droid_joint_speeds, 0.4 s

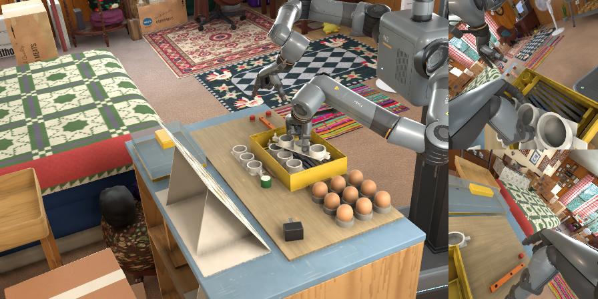R joints 87 59 -73 106 -115 104 -70, 528 -130 940, -1 0 -100, 66 -75 -1, 71, tips 16 -13 122, 29 106 124, 6 43 75, -13 41 66. L joints 37 59 -25 114 99 -82 -41, 507 148 896, 1 -1 -100, 2 100 -1, 27, tips 17 -15 123, 26 -73 125, 6 -45 64, -14 -43 57. Torso joints 558. Base. Camera 950 1445 1704, -13 -85 -51, -98 20 -9

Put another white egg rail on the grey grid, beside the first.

[0.00, 0.00, 0.00, 0.00, 0.00, 0.00, 0.00, 0.26, 0.000, 0.000, 0.000, 0.000, 0.000, 0.000, 0.000, 0.000, 0.000, 0.000, 0.000, 0.000, 0.32, -0.33, -0.22, -0.33, 0.21, -0.45, -0.72, 0.87, 0.000, 0.000, 0.000, 0.000, 0.000, 0.000, 0.000, 0.000, 0.000, 0.000, 0.000, 0.000, 0.000, 0.000, 0.000, 0.000]
